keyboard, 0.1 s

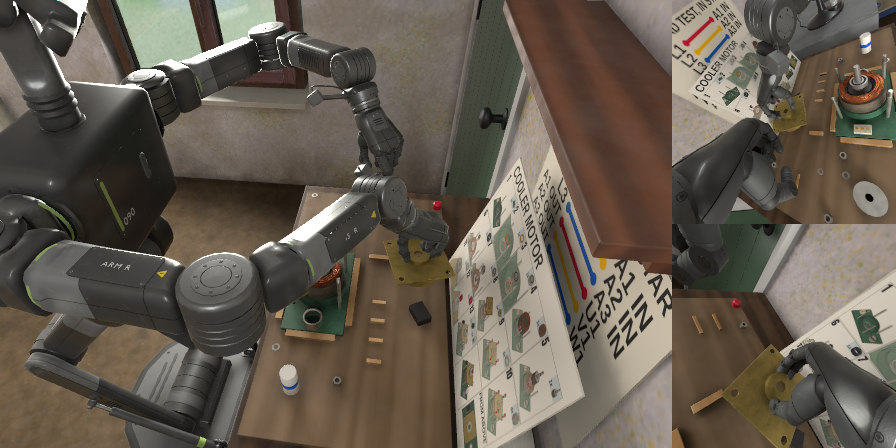R 145 655 575, 0 100 -1, 93 1 37, 35, tips 15 21 124, 24 71 125, 5 71 125, -10 43 56, -22 42 51. L 64 580 734, 0 100 0, -53 0 85, 11, tips 17 -28 106, 17 -65 108, 6 -43 74, -10 -40 66, -21 -39 59. Base. Camera 744, -2 70 71, 100 3 0

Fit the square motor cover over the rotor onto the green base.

R> a17 r14 s2 e1 x15
